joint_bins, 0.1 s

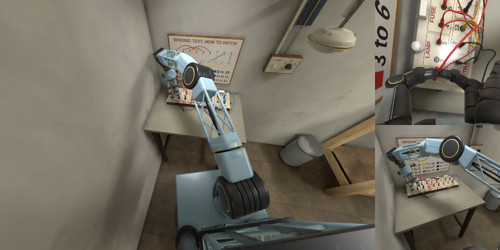R joints -8 68 29 42 -44 89 -140, 920 181 99, -8 -35 -93, -98 17 2, 3, tips 0 -15 159, 30 126 155, 0 11 161, -30 123 158. Torso joints 445. Base. Camera 13 195 787, 58 -7 -81, -12 -99 0

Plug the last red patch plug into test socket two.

128 128 126 131 127 127 129 0 128 128 128 128 128 128 128 128 128 128 128 128 128 128 128 128
